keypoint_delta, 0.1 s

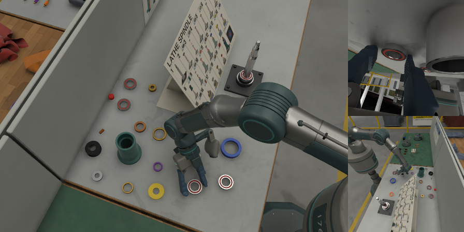R 108 1097 298, 35 75 -56, 87 -3 50, 64. Base. Camera 1116, 0 89 46, 100 -1 0

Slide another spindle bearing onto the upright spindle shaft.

R500502500515500509484501491
